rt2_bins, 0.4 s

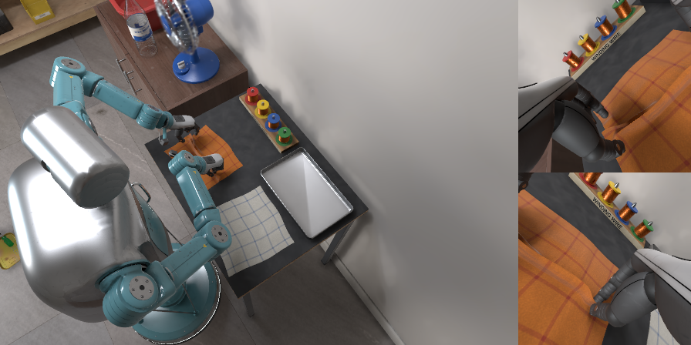R 389 168 23, 0 0 -100, 99 12 0, 0, tips 14 33 124, 18 46 124, 7 45 63. L 363 346 46, 1 0 -100, -99 -12 -1, 26, tips 15 -19 124, 15 -76 126, 7 -43 74. Base. Camera 260 -483 1250, 20 41 -89, 89 -46 -2

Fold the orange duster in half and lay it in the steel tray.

0 128 128 128 128 128 128 255 128 128 128 128 128 128 128 128 128 128 128 106 128 128 128 185 128 128 128 128 128 128 128 128 128 128 128 128
